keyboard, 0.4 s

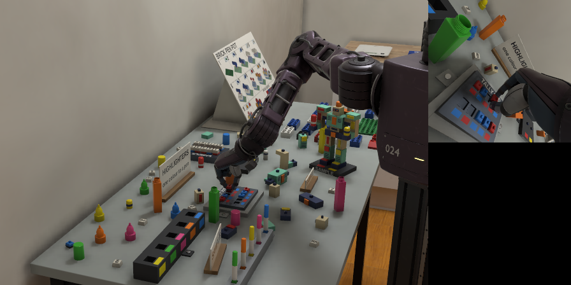R 44 690 1555, 10 96 27, -93 0 36, 4, tips 13 26 105, 13 49 106, 5 37 54, -9 36 48, -18 35 44. Base. Camera 1519, 0 35 94, 100 -1 0

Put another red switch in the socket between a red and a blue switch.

> a3 f3 w1 k1 q1 x4
